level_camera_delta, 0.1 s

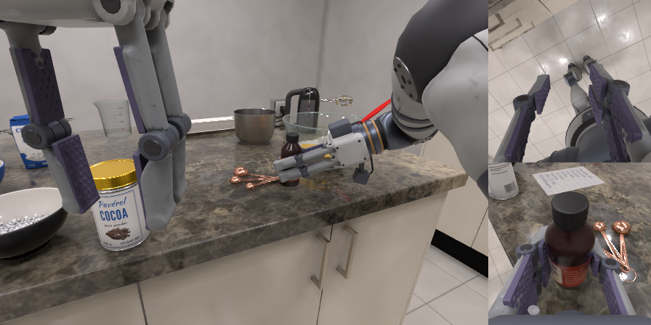R 87 186 463, -88 42 23, 23 -5 97, 38. L -78 69 139, 1 100 6, 100 -1 -6, 46. Camera 274, 0 37 93, 100 0 0

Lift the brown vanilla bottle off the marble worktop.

R459500477507488497484 L495504543511501498500
